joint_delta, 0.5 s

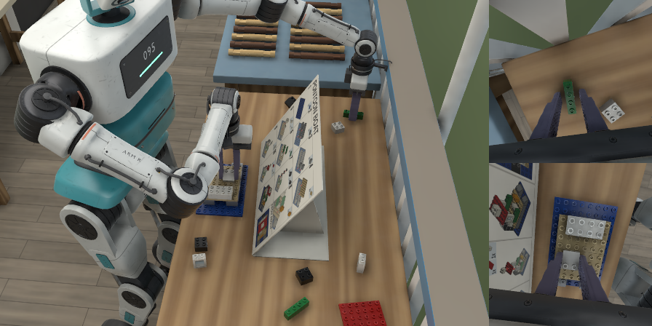R joints 59 -3 -92 98 -120 94 -7, 279 93 50, 0 0 -100, -96 -29 0, 30. L joints 70 47 -90 39 93 -70 -1, 536 518 19, 0 0 -100, 13 -99 0, 34. Torso joints 393. Base. Camera 692 -783 1067, -27 65 -71, 93 37 -1

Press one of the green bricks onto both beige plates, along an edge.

R498500496496498495498470 L501500501497500499498466 T499 B500500500
